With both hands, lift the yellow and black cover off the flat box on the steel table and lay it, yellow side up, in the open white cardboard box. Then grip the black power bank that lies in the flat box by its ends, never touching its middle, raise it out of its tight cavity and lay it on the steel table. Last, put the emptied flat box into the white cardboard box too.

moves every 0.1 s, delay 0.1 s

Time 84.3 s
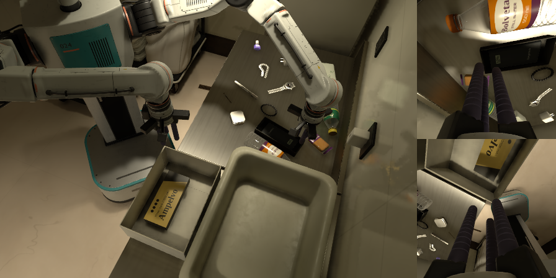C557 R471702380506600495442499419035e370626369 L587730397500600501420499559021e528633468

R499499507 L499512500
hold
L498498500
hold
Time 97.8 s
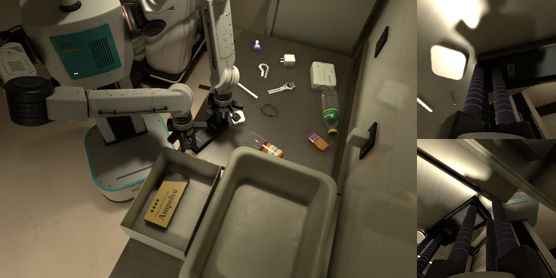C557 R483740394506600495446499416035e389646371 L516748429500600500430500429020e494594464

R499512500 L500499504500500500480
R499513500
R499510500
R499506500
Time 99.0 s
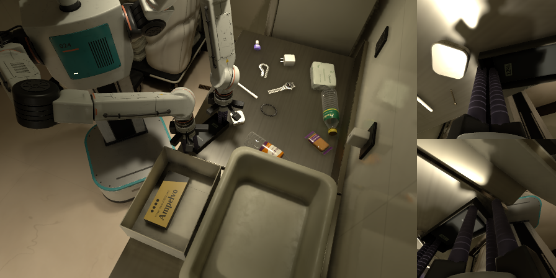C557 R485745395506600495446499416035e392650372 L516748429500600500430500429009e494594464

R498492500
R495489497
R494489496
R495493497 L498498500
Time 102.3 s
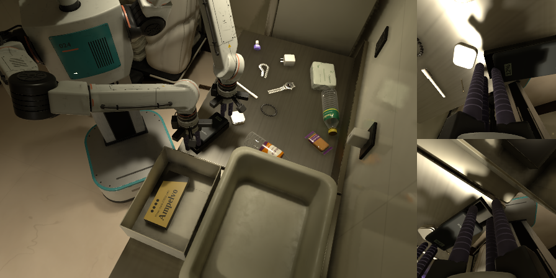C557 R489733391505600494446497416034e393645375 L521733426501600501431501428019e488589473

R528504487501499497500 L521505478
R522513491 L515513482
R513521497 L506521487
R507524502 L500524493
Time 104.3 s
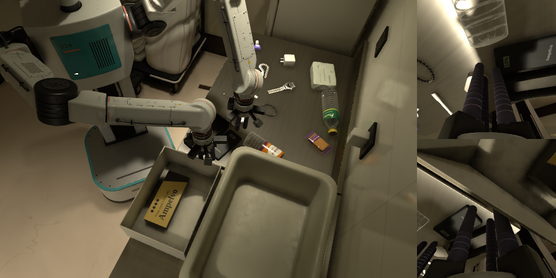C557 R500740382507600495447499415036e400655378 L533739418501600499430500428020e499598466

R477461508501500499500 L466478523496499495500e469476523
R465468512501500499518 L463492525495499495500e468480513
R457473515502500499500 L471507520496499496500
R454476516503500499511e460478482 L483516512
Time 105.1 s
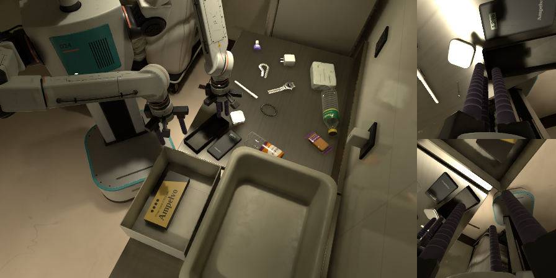C557 R468714393511599500447506415079e371633366 L516737430509599492431500427020e483587473

R452477518503500499500
R452478517503500500510
R452479517503500500500
R453478517503500499510
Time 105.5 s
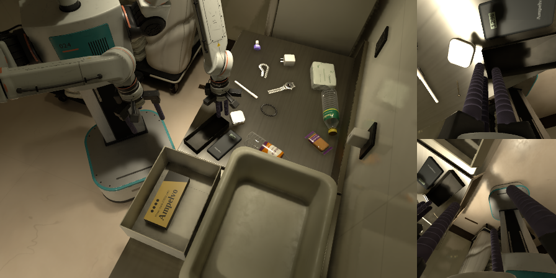C557 R447704400514599502447509415100e351627362 L516737430509599492431500427020e483587473

R452478517503500499500
R453478517502500500506
R461482515502500500500
R471487511502500500500
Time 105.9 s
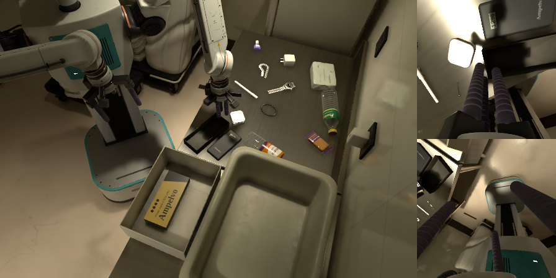C557 R427694407516599505448513416116e331625362 L516737430509599492431500427020e483587473

R484493506
hold
hold
hold
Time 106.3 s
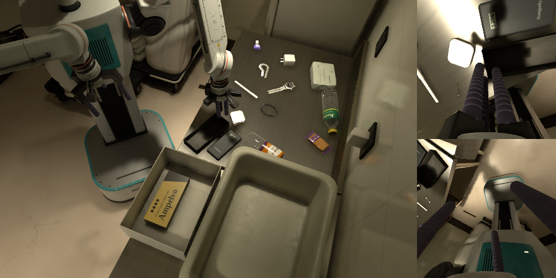C557 R422692409516598507448514416116e323625363 L516737430509599492431500427020e483587473

hold
hold
L499508501
L499516501500501500500
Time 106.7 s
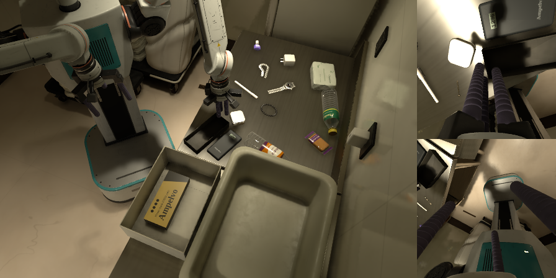C557 R422692409516599507448514416116e323625363 L516737430509599492431500427020e483587473

L499517501
L499514501
L499512501
L499511501
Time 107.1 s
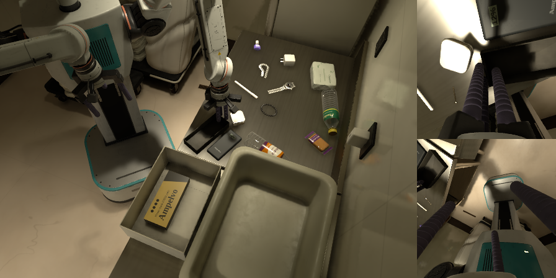C557 R422692409516599507448514416116e323625363 L516745430509599492431500428020e487590466

L499506500
L499501500
hold
L499499501500500500480
hold
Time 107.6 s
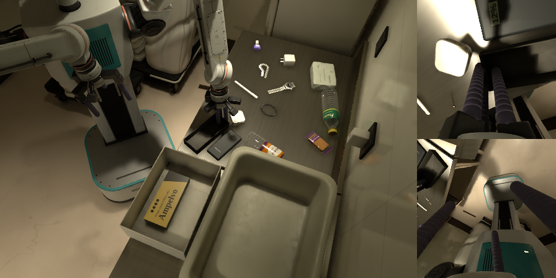C557 R422692409516599507448514416116e323625363 L516747430509599492431500428020e489592463

hold
hold
hold
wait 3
L499497501
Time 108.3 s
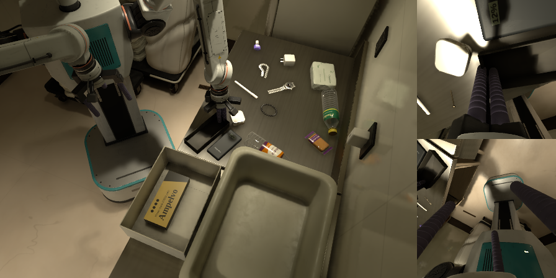C557 R422692409516599507448514416116e323625363 L516747430509599492431500428009e489592463

L499487501
L499476500
L499470501
L499470501
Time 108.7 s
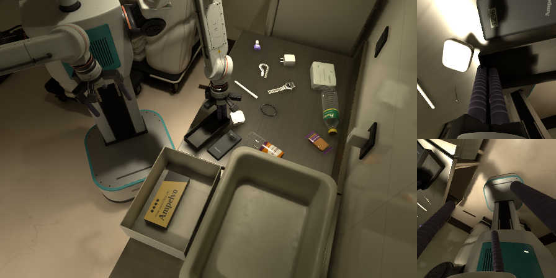C557 R422692409516599507448514416116e323625363 L516741430509599492431500428009e486589468

L499475501
L499481500
L500484500e491495509
L500484501e480493496
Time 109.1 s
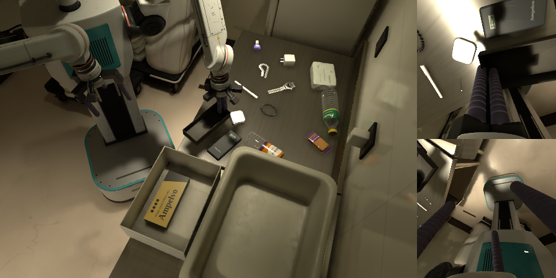C557 R422692409516599507448514416116e323625363 L516731430509599492431500428009e480584478

L499484501e470492486
L498484500e468494482
L499488500e477496487
L499494500e492499494
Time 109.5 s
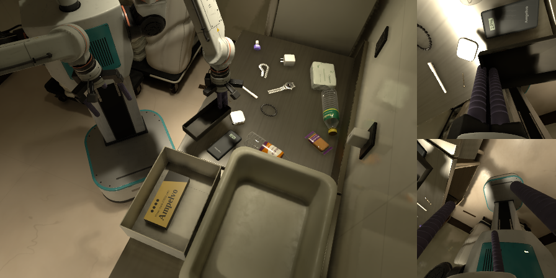C557 R422692409516599507448514416116e323625363 L516724430509599492431500428009e469581475

Le500500498
hold
hold
hold
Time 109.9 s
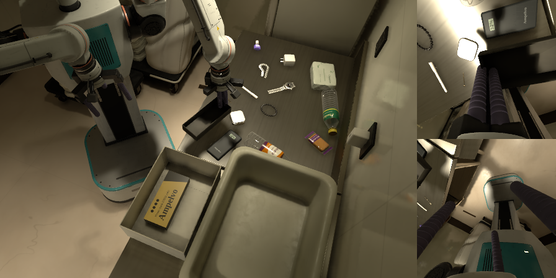C557 R422692409516599507448514416116e323625363 L516724430509599492431500428009e466581473

L499499501
L500500501
hold
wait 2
L497485489499496500500e483498492
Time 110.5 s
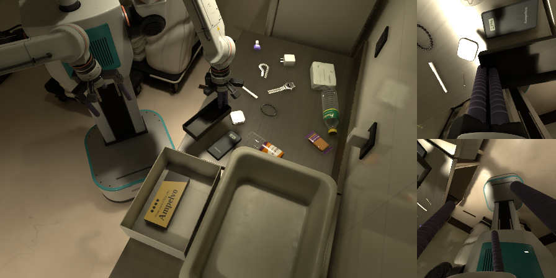C557 R422692409516599507448514416116e323625363 L516724430509599492431500428009e467581473

L495472475499492500500e467498484
L492469464500491500500
L488474458500491500500
L486483454500492500500
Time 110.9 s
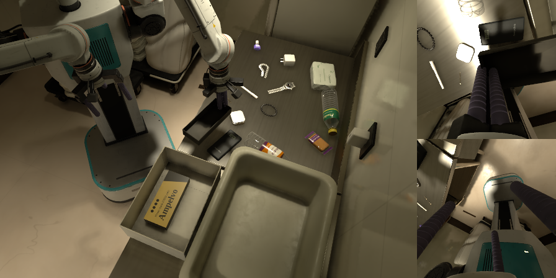C557 R422692409516599507448514416116e323625363 L515715420510599492438500422009e455580468

L484490452500493501500
L482496451499494501500
L481499451499494500500
L481500451499494500500
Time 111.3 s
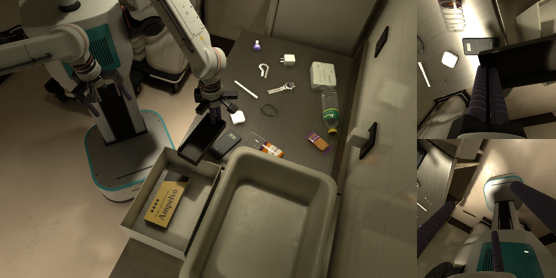C557 R422692409516599507448514416116e323625363 L508710399510599494447501415009e446584456

L481500451499495500500e496514473
L481500452499495500500e507511478
L482500452499495500500e512511479
L482501452499495501500e515513478
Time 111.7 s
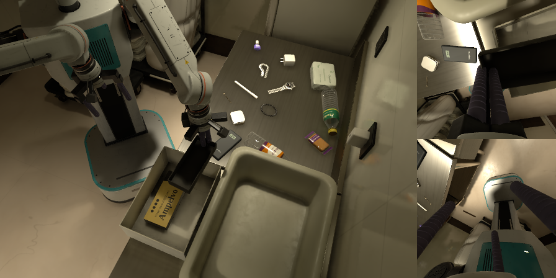C557 R422692409516599507448514416116e323625363 L499710377511599496455501411009e444589444

L482503453499495501500e517516477
L485514461499495500500e511519474
L489527472e511521473
L496536484498499500500e516520478
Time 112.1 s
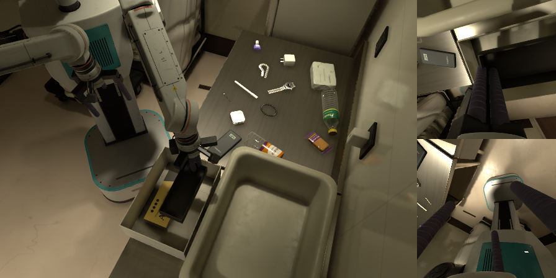C557 R422692409516599507448514416116e323624363 L492713357511599497462501408009e449596434

L503539494498499500500e515519480
L508539499e513520480
L508537500e511522480
L505534500e508521483
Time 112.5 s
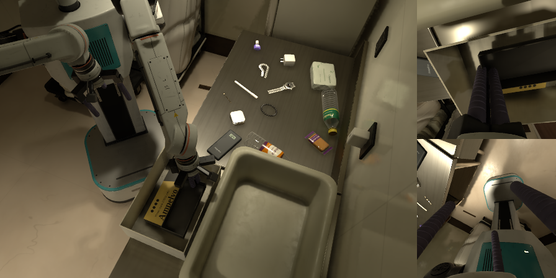C557 R422692409516598507448514416116e323624363 L492730352511599496464500407009e455604425

L502529500e506518485
L500522501
L499514502500500500511
L500507502
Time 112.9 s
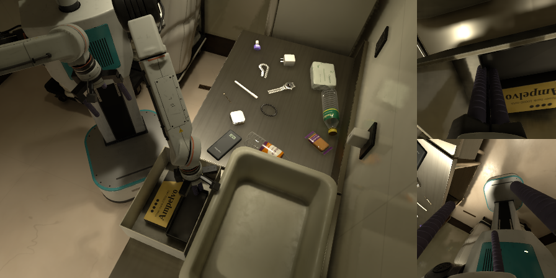C557 R422692409516598507448514416116e323624363 L494744351511599495463500407009e457611419

hold
L500499501
hold
hold
L499487501
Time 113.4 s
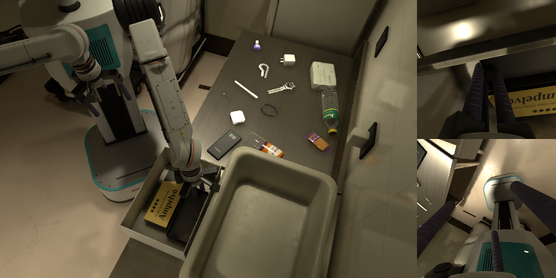C557 R422692409516598507448514416116e323624363 L494746351511599496463500407020e458613418

L499474501
L495462503
L490457506501500502500
L488454507501500503500
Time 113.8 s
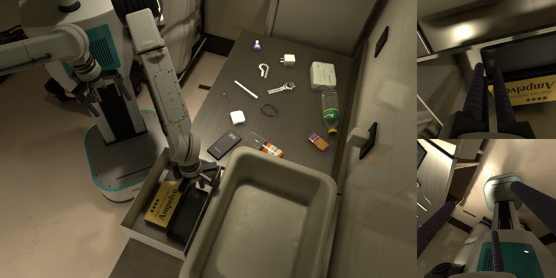C557 R422692409516598507448514416116e323625363 L493736352511599495463500407020e456607422

L489454509501500503518
L492456515502500503500
L496458522502500503540
L502463531502500503536
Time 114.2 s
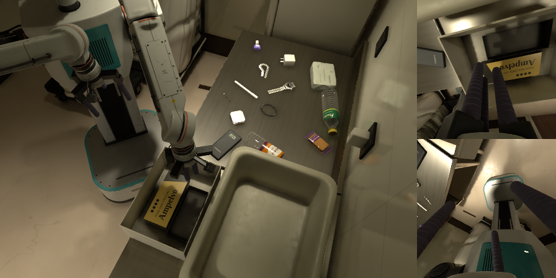C557 R422692409516598507448514416116e323625363 L488716356507600497463500407031e453597434

L506469538502500503540
L509473541502500503532
L509476540501500503532
L508481534501500503500
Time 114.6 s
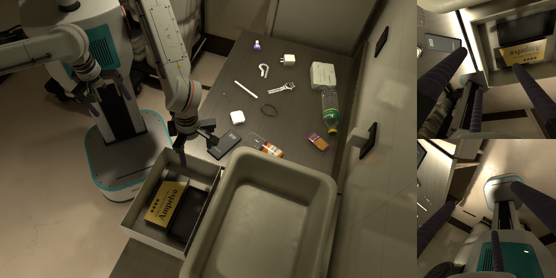C557 R422692409516598507448514416116e323625363 L490702371503600499463500407100e454587449

L506486525
L503492513502500501500
hold
L500500501
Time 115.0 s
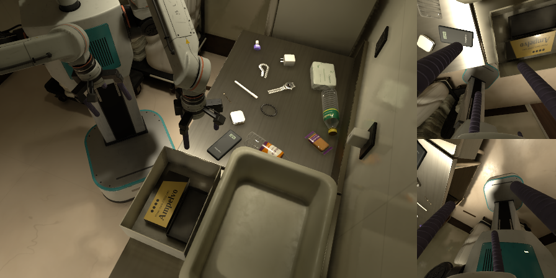C557 R422692409516598507448514416116e323625363 L492696381500600499463499407116e456583459

hold
hold
hold
hold
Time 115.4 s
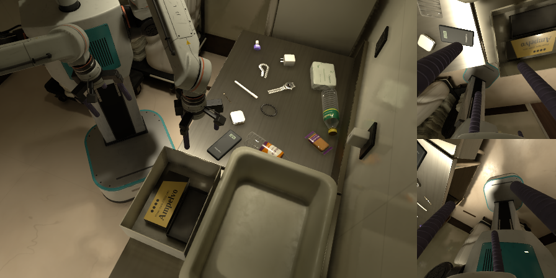C557 R422692409516598507448514416116e323625363 L493696381500600500463500407116e456583459

L500499501
hold
hold
hold
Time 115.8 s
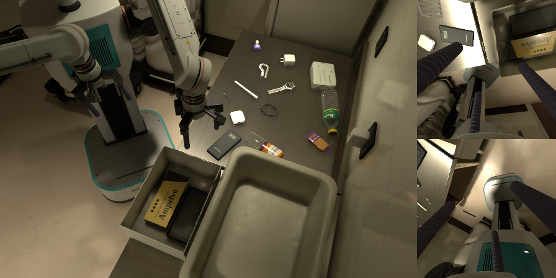C557 R422692409516599507448514416116e323625363 L493696381500600500463500407116e456583459

hold
L500499501
hold
hold
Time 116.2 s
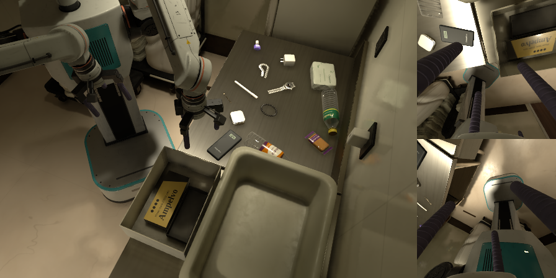C557 R422692409516599507448514416116e323625363 L493696382500600500463500407116e456583459

done
